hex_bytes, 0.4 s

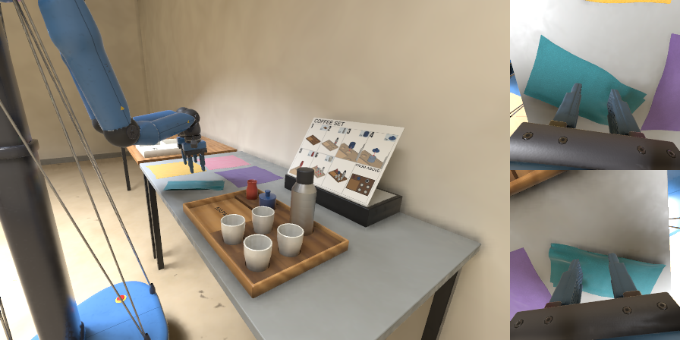R -250 318 1025, 7 100 3, -90 8 -44, 40. L -317 319 1164, 7 100 4, 90 -8 43, 40. Base. Camera 1233, 1 30 96, 100 -2 0

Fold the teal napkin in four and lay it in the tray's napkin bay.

7128A77FC75582AB0F93681291181A8AF7D7B23933800800800
